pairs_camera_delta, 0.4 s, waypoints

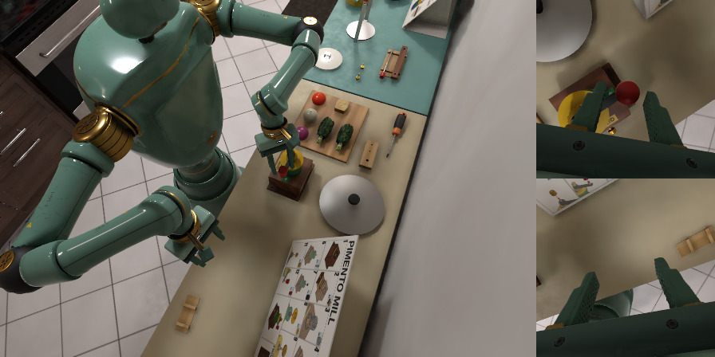R -140 171 707, 24 54 81, -56 76 -34, 66. L 42 -34 848, 18 72 67, -94 33 -11, 44. Base. Camera 940, -5 -43 -90

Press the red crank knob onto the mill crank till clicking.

R: position x=+0 y=-1 z=+1 rotation rx=+0.3 ry=+0.1 rz=-0.1 | L: position x=+4 y=-55 z=-12 rotation rx=+0.9 ry=-2.5 rz=-3.2 | base forward=+0 left=+0 turn_left=+0.0
